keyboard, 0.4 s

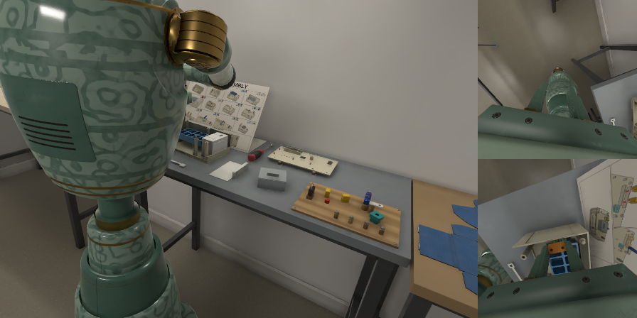R -233 370 1169, 1 100 0, 56 0 83, 31. L -631 309 1031, 0 100 0, 93 0 38, 38. Base. Camera 1332, 3 42 91, 100 -7 0

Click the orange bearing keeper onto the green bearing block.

R> f5 i1 j1 x31
